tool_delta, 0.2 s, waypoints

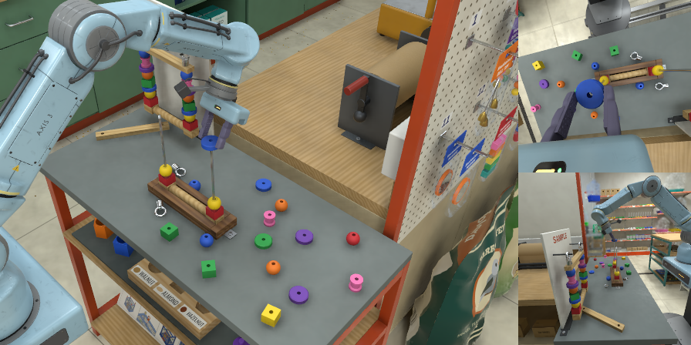R -103 707 953, -33 87 -36, -74 0 68, 40. Camera 963, 1 65 76, 100 -2 0

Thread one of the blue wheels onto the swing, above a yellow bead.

R497500506500500500490
